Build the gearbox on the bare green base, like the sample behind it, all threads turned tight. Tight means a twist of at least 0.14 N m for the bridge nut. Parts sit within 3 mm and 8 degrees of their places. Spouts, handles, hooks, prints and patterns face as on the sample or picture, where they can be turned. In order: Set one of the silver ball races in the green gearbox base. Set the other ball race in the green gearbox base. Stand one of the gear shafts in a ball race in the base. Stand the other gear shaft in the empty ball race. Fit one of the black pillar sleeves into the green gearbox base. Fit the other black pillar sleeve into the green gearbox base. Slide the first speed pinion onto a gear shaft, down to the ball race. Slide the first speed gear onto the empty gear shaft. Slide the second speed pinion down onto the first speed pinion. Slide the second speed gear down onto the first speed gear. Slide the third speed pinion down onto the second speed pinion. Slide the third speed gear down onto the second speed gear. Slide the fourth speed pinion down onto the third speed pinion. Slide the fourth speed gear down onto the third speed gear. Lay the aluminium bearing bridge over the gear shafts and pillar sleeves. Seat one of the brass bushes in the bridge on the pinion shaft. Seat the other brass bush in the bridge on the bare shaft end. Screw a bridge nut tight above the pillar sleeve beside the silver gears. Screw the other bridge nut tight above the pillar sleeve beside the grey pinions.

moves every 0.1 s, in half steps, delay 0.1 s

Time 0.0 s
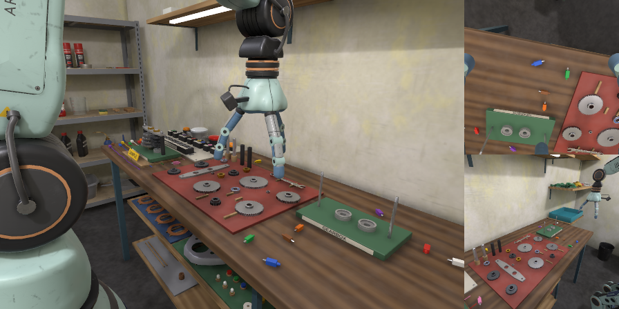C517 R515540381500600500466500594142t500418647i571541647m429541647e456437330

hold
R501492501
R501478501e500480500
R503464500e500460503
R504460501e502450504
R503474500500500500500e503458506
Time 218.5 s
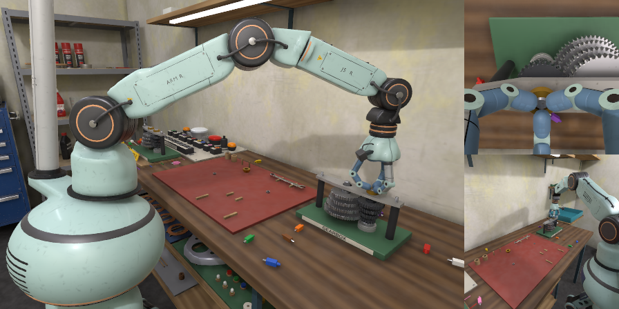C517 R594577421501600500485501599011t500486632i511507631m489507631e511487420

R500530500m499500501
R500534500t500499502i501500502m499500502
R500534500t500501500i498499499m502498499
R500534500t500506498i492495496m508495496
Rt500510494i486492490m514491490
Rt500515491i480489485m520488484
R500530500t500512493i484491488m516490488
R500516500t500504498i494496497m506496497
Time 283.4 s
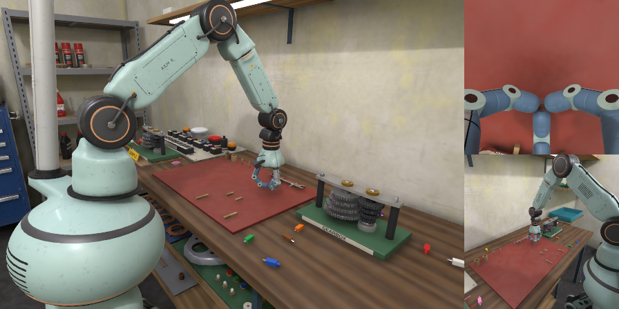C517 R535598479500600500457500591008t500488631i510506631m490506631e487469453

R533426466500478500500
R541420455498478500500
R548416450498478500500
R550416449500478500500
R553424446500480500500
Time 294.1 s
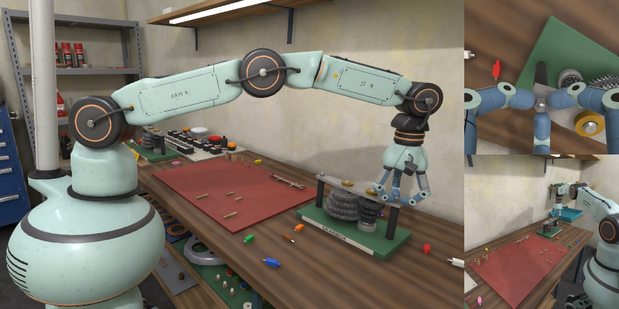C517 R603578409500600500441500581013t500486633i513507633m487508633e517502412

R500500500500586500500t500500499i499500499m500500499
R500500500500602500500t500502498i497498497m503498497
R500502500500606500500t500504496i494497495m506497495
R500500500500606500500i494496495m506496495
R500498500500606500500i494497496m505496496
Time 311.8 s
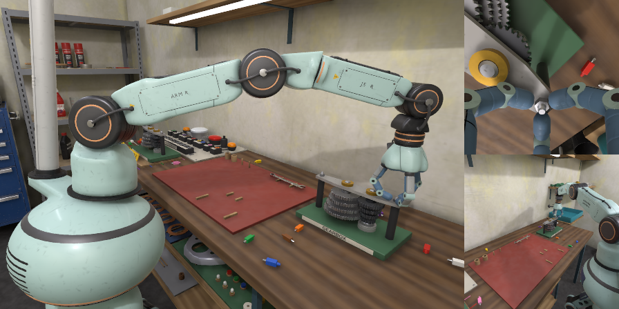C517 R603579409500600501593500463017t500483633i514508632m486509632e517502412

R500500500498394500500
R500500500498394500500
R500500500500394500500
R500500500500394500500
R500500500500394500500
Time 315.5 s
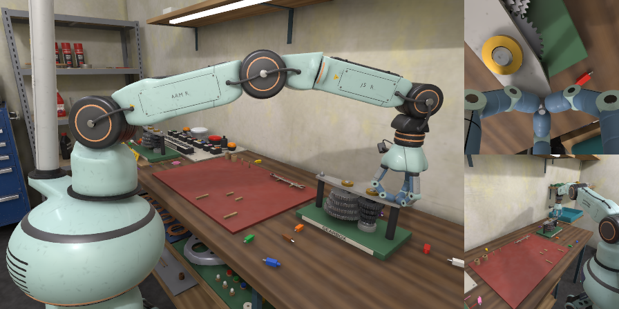C517 R603579409500600500582500443007t500489632i510507632m490506632e517502412

R500498500502608500500
R502498500502608500500
R500498500500606500500
R500498500500608500500
R500498500500608500500
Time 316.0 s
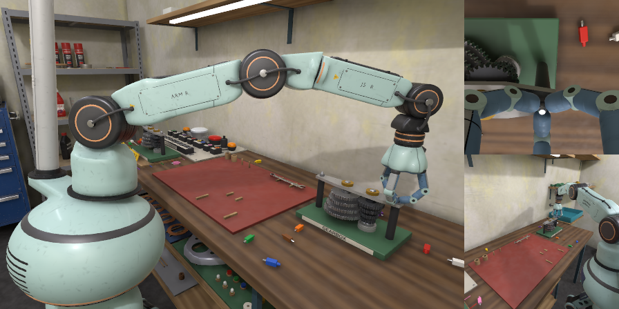C517 R604579409500600500495500400007t500489632i510507632m490506632e517503412

R500498500500608498500
R500498500500602498500
R500498500500562500500
R500498500500522500500
hold
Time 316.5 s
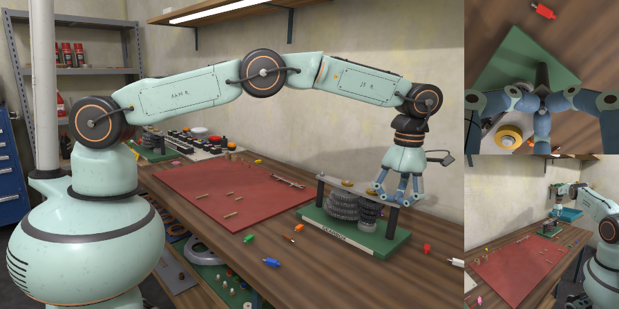C517 R604579409500600500432500426007t500489632i510507632m490506632e517502412

hold
Rt500523478i471481460m530482460
hold
hold
R500496500
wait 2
R500496500500546500500
R500496500500586500500
R500496500500564500500
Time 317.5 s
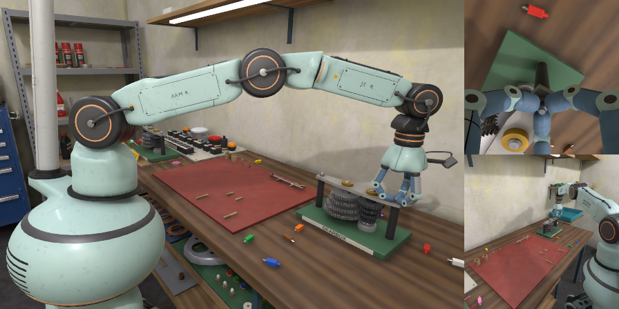C517 R604579409500600500413500451007t500489632i510507632m490506632e517502412

hold
R500496500500504500500
hold
Rt500519484i475484471m526485471
Rt500507495i489493492m511494492
Rt500499500i501500500m499500500
Rt500497500i503502500m497502500
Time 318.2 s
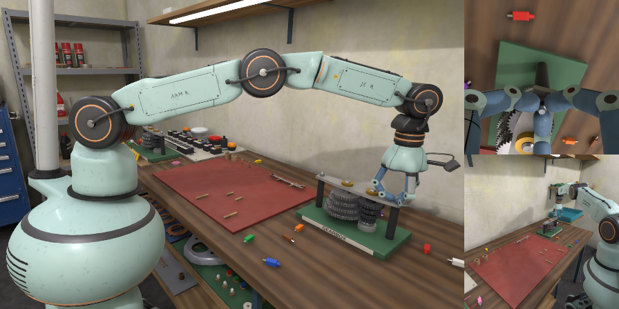C517 R604579409500600500409500459008t500489632i510506633m490507633e517502412

Rt500494500i505503500m495503500
Rt500488500i510506500m490505500
Rt500491500i508504500m492504500
hold
hold
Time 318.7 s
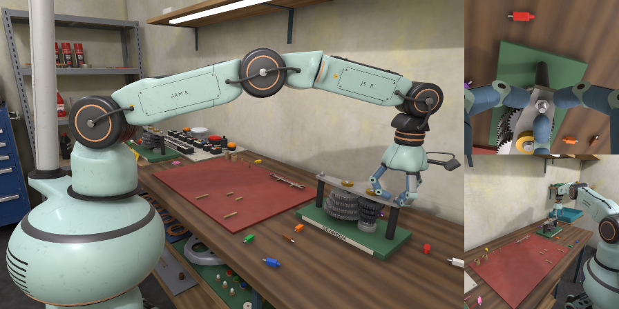C517 R604579409500600500408500460029t500478632i519511632m481511632e517502412

hold
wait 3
R500498500t500500501
R500496500
R500482500
R498466500
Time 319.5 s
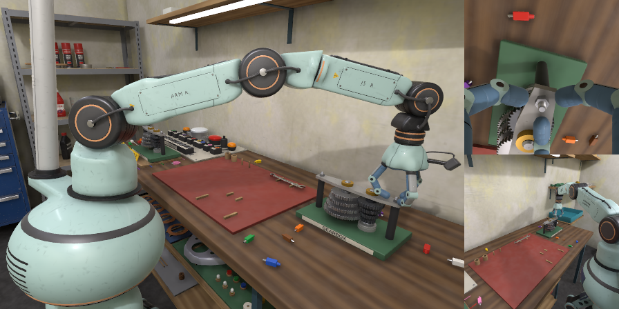C517 R604577409500600500408500460030t500477633i520512632m480512632e517502412

R496448501
R490434500
R467426500
R445430501
R437440503
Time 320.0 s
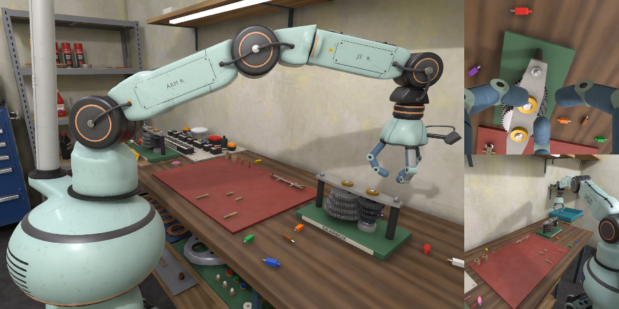C517 R597559409501600500408501460030t500477633i520512632m480512632e510484413

R441454504
R455468502
R469478501
R484490500
hold
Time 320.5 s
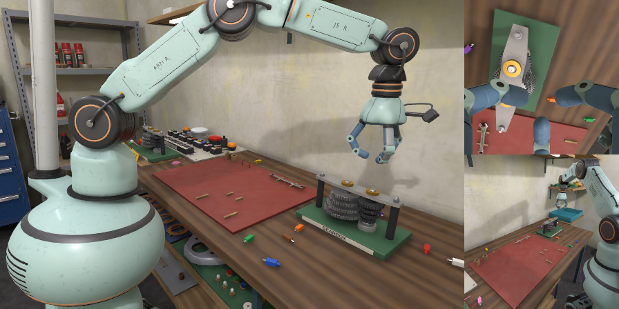C517 R586551410501600500408501460030t500477633i520512632m480512632e500470415

hold
hold
hold
hold
hold
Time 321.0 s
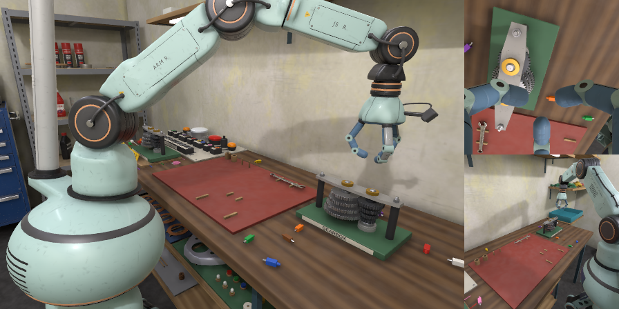C517 R586551410500600500408500460030t500477633i520512632m480512632e501470415

hold
hold
hold
hold
hold
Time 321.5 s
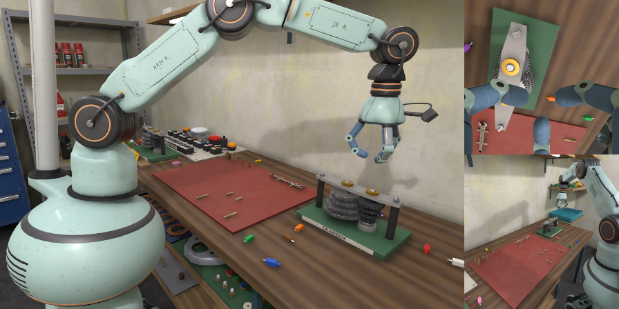C517 R586551410500600500408500460030t500477633i520512632m480512632e501470415

done
